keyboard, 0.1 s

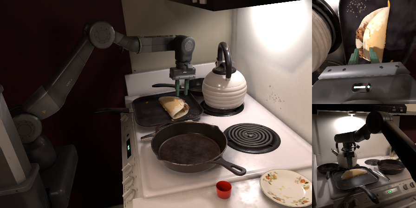R 71 475 1089, -12 99 -4, -94 -12 -30, 32. Camera 557, -5 43 90, 99 10 0

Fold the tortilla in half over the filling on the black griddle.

> a1 f7 j1
